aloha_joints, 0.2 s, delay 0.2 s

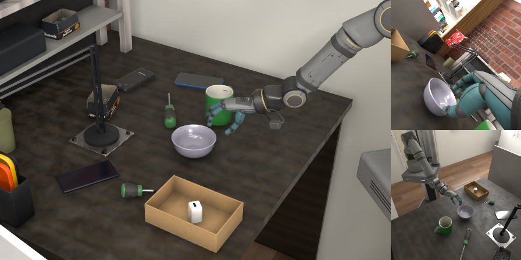R joints -35 46 13 101 -33 -31 10, 404 467 92, 18 43 -88, 34 81 47, 39, tips 12 13 105, 17 65 105, 3 65 105. Torso joints 520. Camera -823 847 963, 80 -21 -57, -24 -97 1
[-0.611, 0.811, 0.226, 1.761, -0.577, -0.545, 0.178, 0.48, 0.012, 0.013, 0.105, 0.017, 0.065, 0.105, 0.003, 0.065, 0.105, 0.520]

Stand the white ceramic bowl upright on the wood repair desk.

[-0.619, 0.835, 0.221, 1.746, -0.567, -0.552, 0.166, 0.35, 0.013, 0.020, 0.105, 0.017, 0.060, 0.105, 0.003, 0.060, 0.105, 0.520]
